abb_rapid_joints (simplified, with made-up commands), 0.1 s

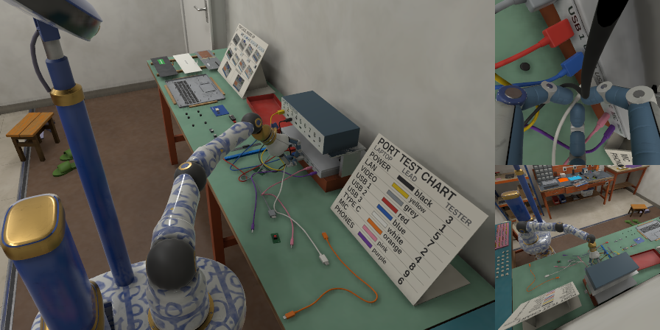R joints -76 95 -103 48 78 61 89, 607 500 864, 67 -3 -74, 42 -81 41, 11, tips 0 -14 132, 11 7 133, -12 7 133. Torso joints 480. Base. Camera 28 -630 1722, 27 78 -57, 94 -34 -3
MoveAbsJ [-76.1,94.5,-102.8,47.8,78.0,61.0,89.2], v10, fine, tool0;
g_MoveTo 11.3;
Set_thumb [0.0,-14.3,132.0];
Set_index [11.1,6.6,132.6];
Set_middle [-11.9,6.9,132.7];
Set_torso [480.2];
Set_base [0.0,0.0,0.0];

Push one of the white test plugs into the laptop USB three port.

MoveAbsJ [-76.5,93.8,-102.8,48.3,77.6,61.5,88.9], v30, fine, tool0;
g_MoveTo 13.2;
Set_thumb [0.0,-17.1,132.6];
Set_index [12.8,7.2,132.7];
Set_middle [-12.1,6.9,132.7];
Set_base [0.2,0.0,0.0];
